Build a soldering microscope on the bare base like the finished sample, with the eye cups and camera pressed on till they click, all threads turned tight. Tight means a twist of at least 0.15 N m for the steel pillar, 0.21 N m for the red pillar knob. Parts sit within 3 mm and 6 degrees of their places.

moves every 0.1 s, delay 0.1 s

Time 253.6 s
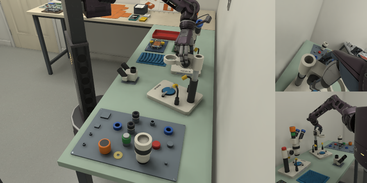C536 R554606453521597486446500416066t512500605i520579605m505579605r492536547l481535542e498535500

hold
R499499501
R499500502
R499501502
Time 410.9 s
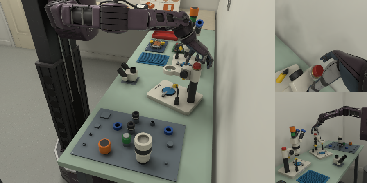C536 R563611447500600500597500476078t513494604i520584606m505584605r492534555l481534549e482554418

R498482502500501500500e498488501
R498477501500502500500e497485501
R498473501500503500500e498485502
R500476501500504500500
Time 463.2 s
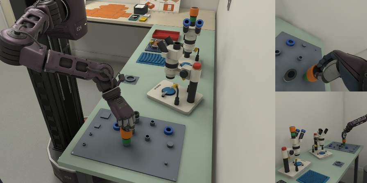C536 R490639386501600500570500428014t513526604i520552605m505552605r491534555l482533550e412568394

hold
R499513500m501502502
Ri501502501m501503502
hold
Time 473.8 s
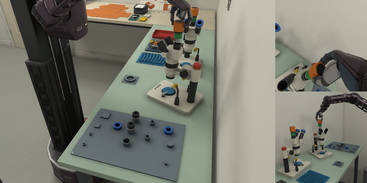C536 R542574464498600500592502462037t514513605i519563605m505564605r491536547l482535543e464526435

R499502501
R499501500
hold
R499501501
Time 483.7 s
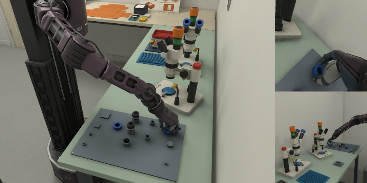C536 R531660402500600500596500471029t512517604i521558605m506560605r492534550l482534545e453579408

R500489502500499500500
R499480501500495500500r500501499l500501499
R499472501500490500500
R499466501500486500500
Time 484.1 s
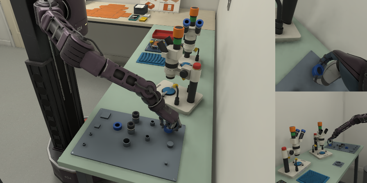C536 R531656402500600500597500474030t513517604i520559605m506560605r492534549l482534544e452576407

R499463501500483500500
R499463501500483500500i499490498r499501499l500501499
R499466502500485500500
R500474502500490500500e495491497
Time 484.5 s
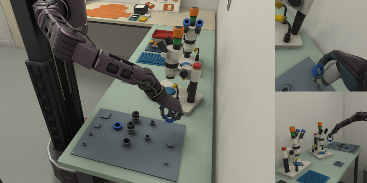C536 R531641402500600500600500496029t513517604i520559605m506560605r492535548l482535543e447570404

R500484501500494500500
R500492502500497500500
hold
R499499501
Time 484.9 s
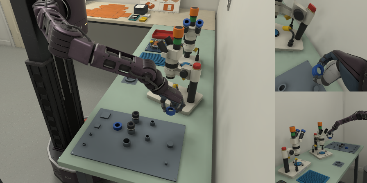C536 R531634402501600500600499507029t513517604i521558606m506560605r491535547l482535543e446567403

hold
B500501499
B496506491
B490516475
B483527458
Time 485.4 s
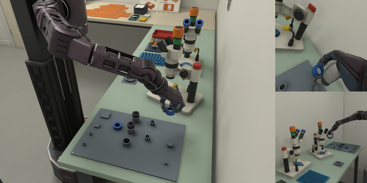C536 R530634401500600500600500506029t513517604i521558606m506560605r491535547l482535543e444567404

B479536445
B476541437
B475543434
B476541437
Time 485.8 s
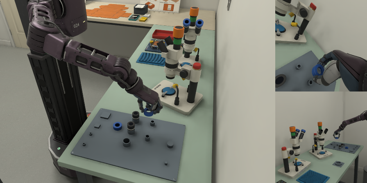C536 R507633400501600500600499491029t513517604i521558606m506560605r491535547l482535543e423567415

B479535445
B484526459
B491515476
hold
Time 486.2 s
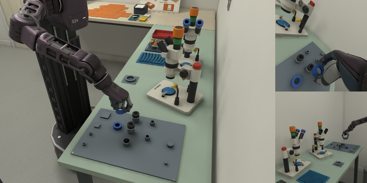C536 R483633403501600500597499474029t513517604i521558606m506560605r491535547l482535543e402567431

hold
hold
hold
hold
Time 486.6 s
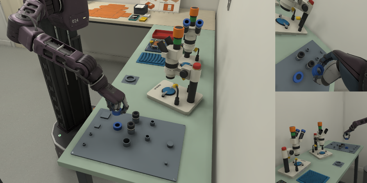C536 R481634401500600500596500473029t513517604i521558606m506560605r491535547l482535543e401567432

hold
hold
Rt503517496m499491497r500501500
hold
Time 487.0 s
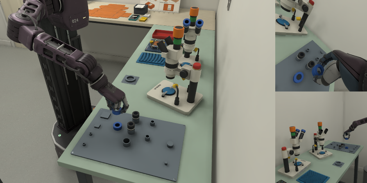C536 R481633402500600500596500473029t513517604i521558606m506560605r491535547l482535543e401567432

hold
R506503507500499500500
R513507513500498500500
R523514521
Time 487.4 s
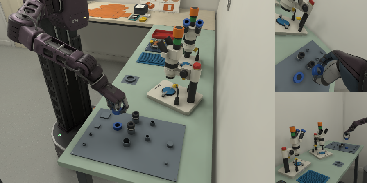C536 R482634403500600500596500473029t515517604i521558606m505559605r491536547l482535543e402568432

R530519527499499500500t500518496m500493498
R531521528499500500500
R527520524500502500500e529505509
R518514517
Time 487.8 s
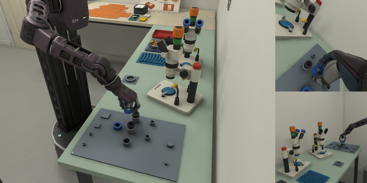C536 R493642413500600500597500475029t514517605i521558606m505560605r491536547l482535543e412571435

R509508510
R503504505499501499500
hold
R500499501500500500500
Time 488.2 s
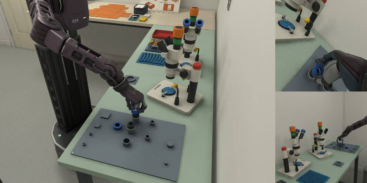C536 R498646417500600500596499473029t514517605i521558606m505560605r491536547l482535543e418572437

hold
hold
hold
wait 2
R500500502501500499500
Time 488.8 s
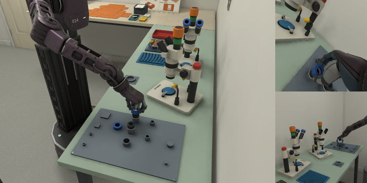C536 R498646417500600500596500473029t514517605i521558606m505560605r491536547l482535543e418572437

R500501501502500498500t500517496
R499502501502500498500
R499502501502500498500
R500502501
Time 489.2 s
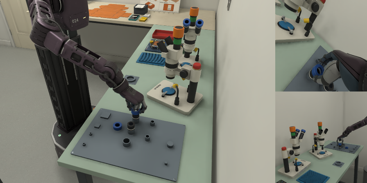C536 R498647417502600502596498473029t513517604i521558606m505560605r491536547l482535543e417573437

R501502501
R501501501
R500501501
hold
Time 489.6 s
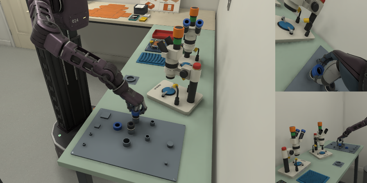C536 R499648417503600503596498473029t513517604i521558606m505560605r491536547l482535543e417575437

R499502502
R499503502
R500503502
R500502501
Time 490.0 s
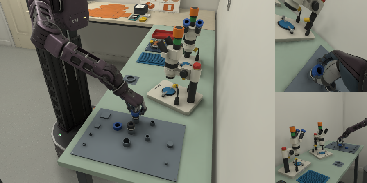C536 R498649417503600503596498473029t512517604i521558606m505560605r491536547l482535543e417575437

R500501501
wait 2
Rt501509499i499495499m500496499
Rt500501500i500499500m500499500
Rt500498500i500502500m500502500
Rt500496500i500504500m500504500
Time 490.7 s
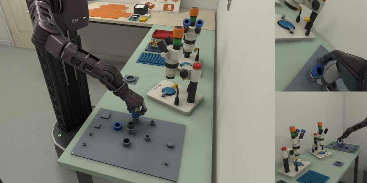C536 R499650417504600503596498473031t512516605i521559606m505560605r491536547l482535543e418576437

Rt500494500i500510500m500507500r500500501l500500501
Rr500500503l501497503
Rt500498500i499505500r500499504l500499503
Rt500501500i499500500m500501500r500498506l500498505
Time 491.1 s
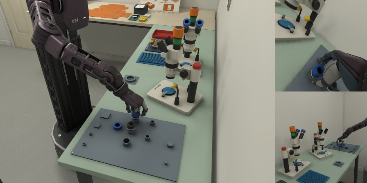C536 R499650417503600503596498473045t512510605i521568606m505567605r491536549l482534545e418576437

hold
Rl501499503
R499495502499500501500r500500502
R499491502499500503500l501500501
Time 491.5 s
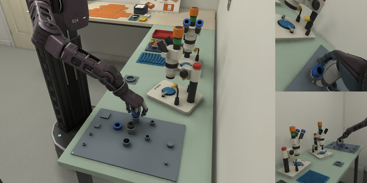C536 R499650417503600503596498473043t512511605i520567606m505567605r491534554l482533549e418576437

R499490502498500504500
R500490502498500503500
R500493502499500502500
R499496502
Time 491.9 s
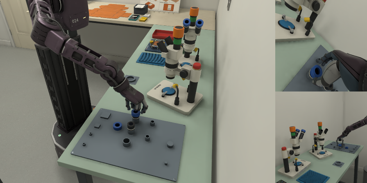C536 R498646417499600501596501473043t512511605i520567606m505567605r492534555l482533550e418572437

hold
hold
hold
Rt500512500i500487500m500488500
hold
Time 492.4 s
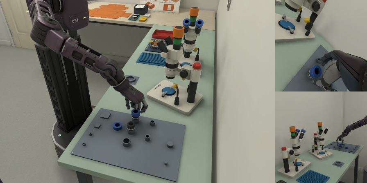C536 R498646417498600501596502473043t512512605i520567606m505567605r492534555l482533550e418572437

Rt500512500i500487499m500488500
Rt500504500i500494499
Rt500504500m500496500
Rt500504499i500497499m500497499
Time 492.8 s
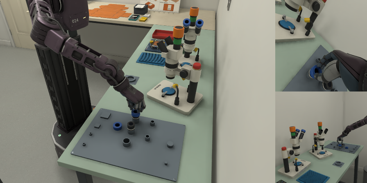C536 R498646417498600501596502473017t512524605i520553605m505554605r492534555l482533550e418572437

Rt501512496i499494498m500494497r500500498l500501499
R500499501t500501500i500501500m500499500r500499500l500500501
Ri500502501m500502501l500500501
Rr500500501
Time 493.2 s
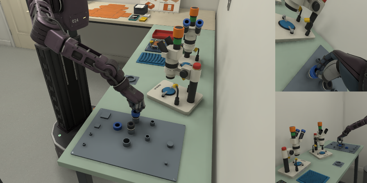C536 R498646417498600501596502473007t513530603i520550604m505550604r492534555l482533550e418572437

hold
R500500502
R500502502
R500503501
R500504501
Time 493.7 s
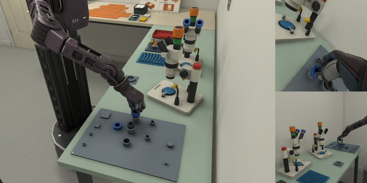C536 R498646417498600501596502473013t512527605i520552605m505553605r492534555l482533550e418572437

R500505501
R499507501
R499509501i500501500
R499511501
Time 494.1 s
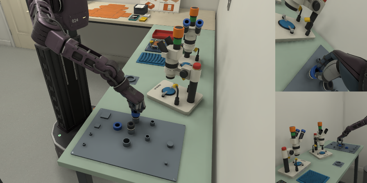C536 R498647417499600501596501473013t512526605i520551605m505552605r492534555l482533550e419573437

R499511501
Ri501502501
hold
hold
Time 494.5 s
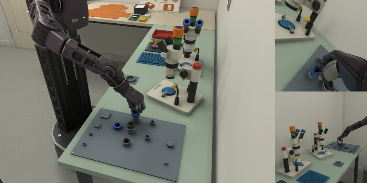C536 R498647417499600501596501472013t513526605i520551605m505552605r492534555l482533550e419573437

R500507501t501487499i501516500m500514500
R500504501t501479499i502523499m500521500
R500500501t501476499i501526499m500523500
R500497501t500490500i500519499m500518500
Rt499500500i499501500m500503500
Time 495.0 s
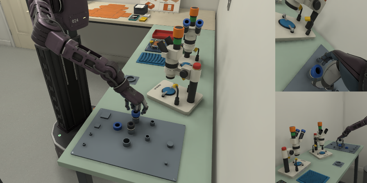C536 R498647417498600501596502473054t514507604i521574604m505573605r492534555l482533550e419573437

R500496502t499504501i499493501m500495500
Rm500492500
hold
Rt500501500m500498500
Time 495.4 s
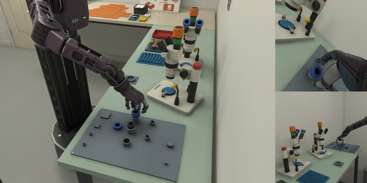C536 R498646417498600501596502473048t513509605i520570605m505570605r492534555l482533550e418573437

R501500500
R500503500
R500507501
R500509502e504503502
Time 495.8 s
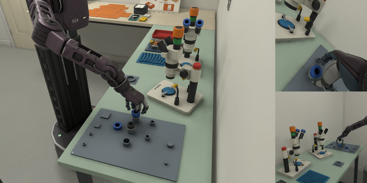C536 R498647417498600501596502473046t513510604i520569605m505569605r492534555l482533550e419573437

R500509502
hold
hold
hold
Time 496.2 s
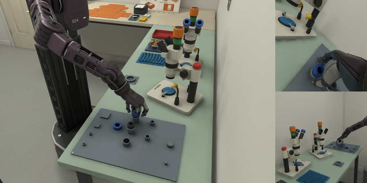C536 R499650417498600501596502473046t513510604i520569605m505569605r492534555l482533550e420575438

Rt500504500i500495500m500496500
hold
Rt500504500i500495500m500496500
Rt500504500i500495500m500496500
Rt500504500i500496500m500496500
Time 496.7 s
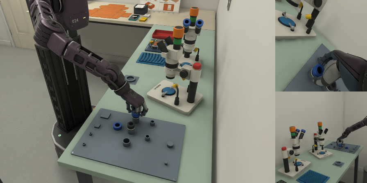C536 R499650417498600501596502473038t513514604i520564605m505565605r492534555l482533550e420575438

Rt500504500i500496500m500496500
Rt500501500i500496500m500496500
Ri500499500m500500501
Rt500508499i500498500m500498500r500500499l500500499
Rt501515497i499496499m500496498r500500497l500500498
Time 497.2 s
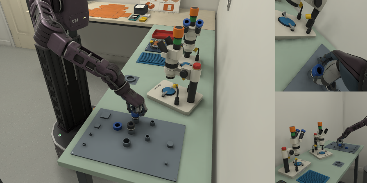C536 R499650417498600501596502473033t513515605i520560605m505562605r492534555l482533550e420575438

Rt501518496i499493498m500493497l501500498
R500500501t501516496l501500498
Rt501516496i499491498m500491498r500500498l501501498
Rr500500498
Rr500500498l500500498
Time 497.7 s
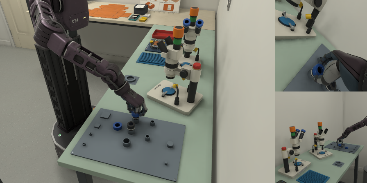C536 R498650417498600501596502473030t513518604i520560605m505561605r492534552l483533547e420575438

Rr500500498l500500498
hold
R500498501r500500498l500500498
R500496501
R500491502
R499485502r500501499l500501499
